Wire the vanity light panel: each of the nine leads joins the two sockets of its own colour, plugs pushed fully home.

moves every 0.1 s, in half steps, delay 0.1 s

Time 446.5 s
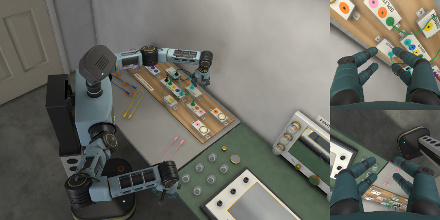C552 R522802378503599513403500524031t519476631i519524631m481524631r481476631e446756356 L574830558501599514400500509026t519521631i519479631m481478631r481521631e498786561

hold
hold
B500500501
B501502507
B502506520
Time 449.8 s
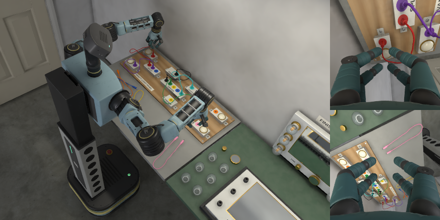C552 R557802467496599513405500469031t519476631i519524631m481524631r481476631e503756408 L505840647494599512411500454013t519515630i519486629m481487630r481513629e438790610

L498554496500502500500
L498544496
L498530498
L496516498
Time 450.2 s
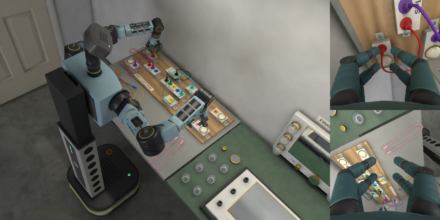C552 R557802467496599513405500469031t519476631i519524631m481524631r481476631e503756408 L505849646493599512411500455019t519518631i519483631m481482631r481518631e438794609

hold
hold
hold
L500510502t500501500i500498500m500499500r500501500
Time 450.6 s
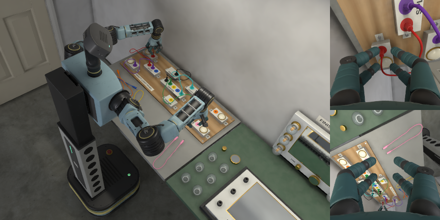C552 R557802467496599513405500469031t519476631i519524631m481524631r481476631e503756408 L505850646493599512411500455019t519518631i519483631m481482631r481518631e438795609

L502520504
L504532506
L506538506m500499500
L504542506
